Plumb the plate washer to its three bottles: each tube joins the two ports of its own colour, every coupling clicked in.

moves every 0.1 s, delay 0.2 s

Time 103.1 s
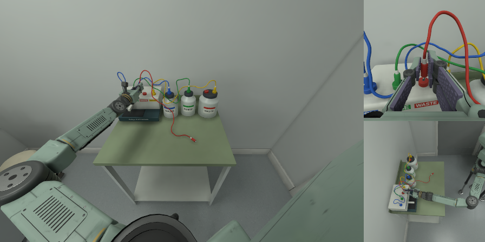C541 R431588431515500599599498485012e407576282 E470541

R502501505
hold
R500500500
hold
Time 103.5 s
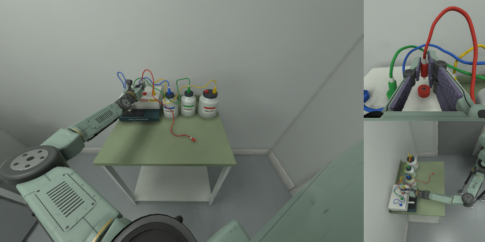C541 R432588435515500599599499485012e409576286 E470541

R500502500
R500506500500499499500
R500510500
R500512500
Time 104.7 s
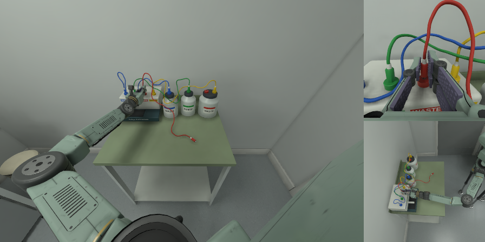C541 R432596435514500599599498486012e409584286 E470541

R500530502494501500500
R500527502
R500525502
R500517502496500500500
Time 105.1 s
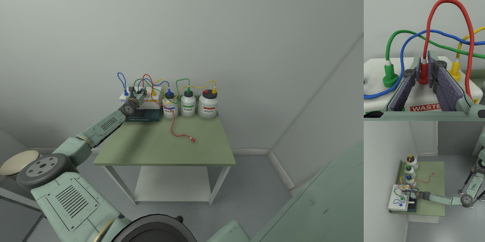C541 R432598436514499599599499486012e409587287 E470541

R500510501497500500500
R500505501498501500500
R500501501499501500500
R500499501
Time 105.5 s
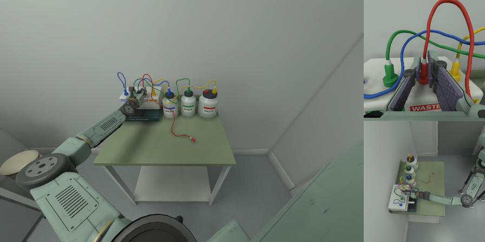C541 R432597435514499599599498486012e409586286 E470541

R500498500
R500498500500500500500
hold
hold
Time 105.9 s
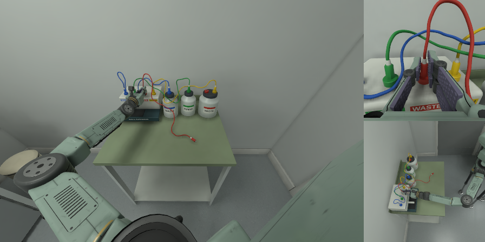C541 R432597435514500599599498486012e409586285 E470541

R500498500500500500514
hold
hold
hold
hold
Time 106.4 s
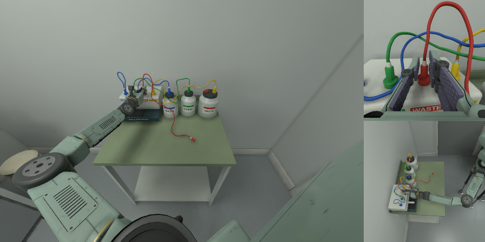C541 R432597435514500599599498486025e409585286 E470541

hold
R500501498
R499500492
R499498484500499500500
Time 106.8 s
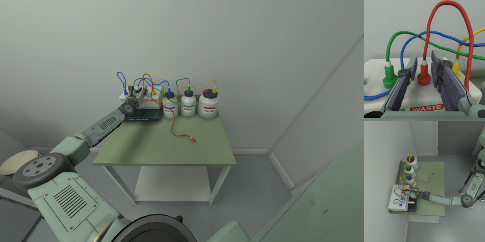C541 R432597434514500599599498486026e409585285 E470541

R500496472500495500500
R503494464500489500500
R507494462500482500500
R511495463499476500500e513449501
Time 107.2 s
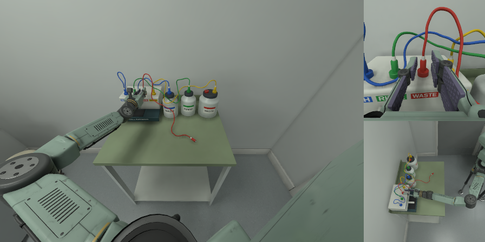C541 R432595423506499600600498494026e407570278 E470541

R517497463496472500500e511472507
R523498464494472499500e507498515
R531499463491474497500e511503524
R536500465489477495500
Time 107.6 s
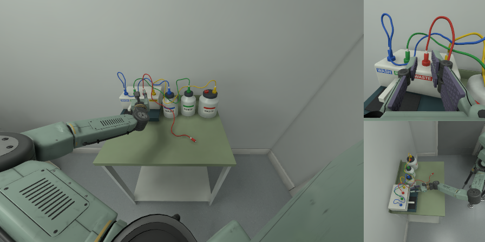C541 R440594407468504595595498532026e411557280 E470541

R542501466487479493500
R544503469485483491500
R547505471483486488500
R548507473481488486500e527499532
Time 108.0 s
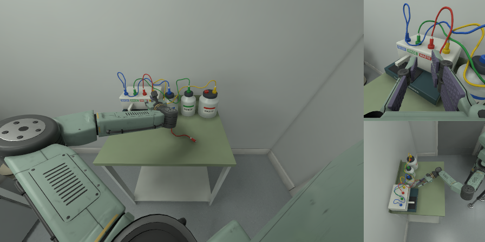C541 R456594392443525578581498559026e419555294 E470541

R547509476481491484500e526498527
R546510478481493483500e522504524
R544512480480495481500e520501519
R544515482480496480500e518500516
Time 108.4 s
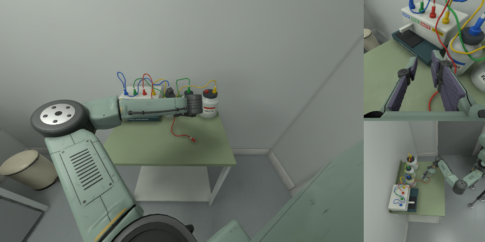C541 R479599379444562556571500571026e430555306 E470541

R543516484480497479500e515499512
R540518485480498479500e511503510
R538520486480499478500e506516511
R535524487481499478500e503521510
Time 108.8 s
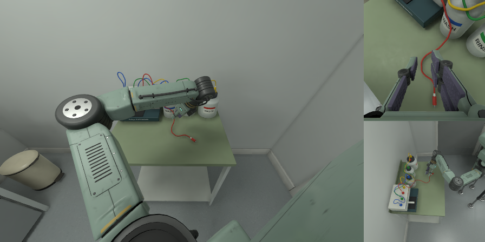C541 R494605373462586534568501573026e436555311 E470541

R532528489482499479500e501527509
R527530491483500481500e500534509
R520531494487500485500e498532506
R512529497492500490500
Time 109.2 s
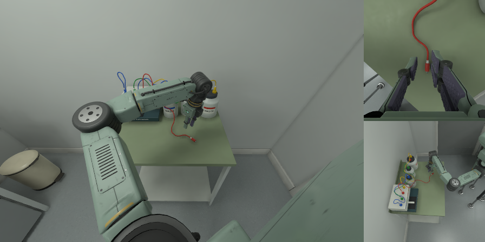C541 R509618367494600505567500574026e437567316 E470541

R506522498496500495500
R502514499
R501507500
hold
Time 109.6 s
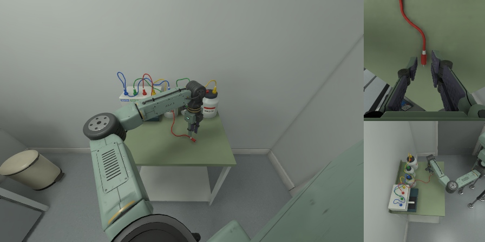C541 R512627366500600500567500574026e437575317 E470541

hold
R500501500
R499506500500501500500
R499513499
R499520499500501500500
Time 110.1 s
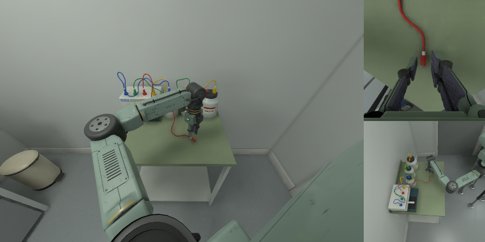C541 R512628367500600500567500574026e437576317 E470541

R500523500e499510500
R500519500e498507499
R500512500
R500505500
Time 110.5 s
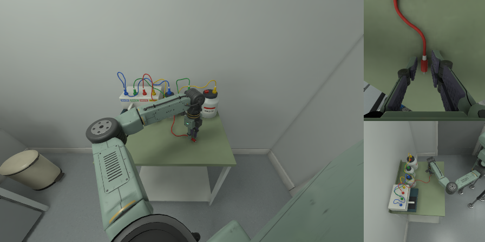C541 R511637366500600500568500573026e436581317 E470541

hold
R500501500500500500474
hold
hold
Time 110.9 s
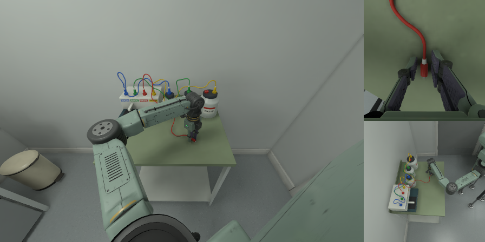C541 R511638366500600500568500573026e436581317 E470541

R500501500
hold
hold
hold
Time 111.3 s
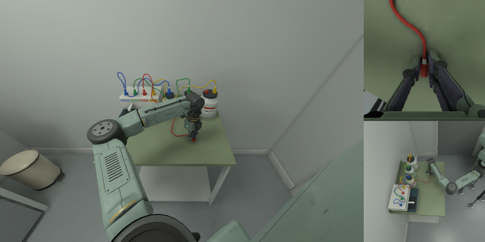C541 R511638366500600500568500573013e436581317 E470541

hold
hold
hold
R500494500
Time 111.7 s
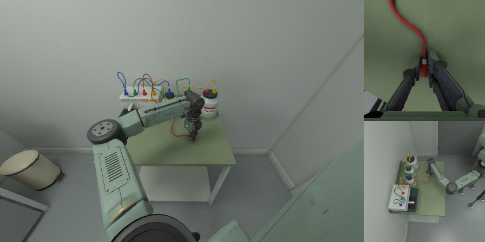C541 R511638366500600500568500573012e436581317 E470541

R500486501501501501500
R501474504504503504500
R503465507508506508500e510471504
R505461511513508512500e516462505
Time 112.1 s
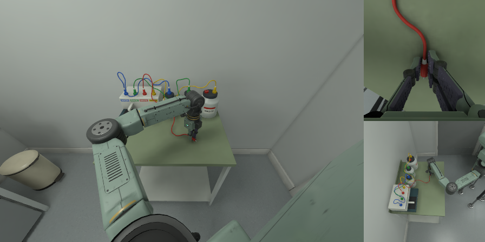C541 R511634367499600501569500572012e437577317 E470541

R507460515516510514500
R509462518518511514500
R510466520519512514500
R511469522520512513500
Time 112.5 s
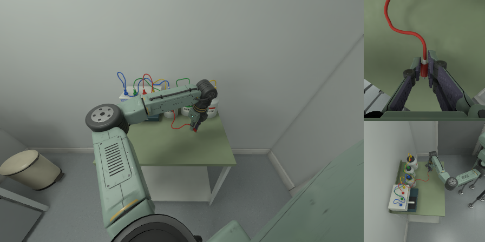C541 R514617372482596523578500562012e444562319 E470541

R512470523521512512500e516474499
R513472524522512511500e515476498
R514473525522512510500e511490501
R515475526522512509500e507503504
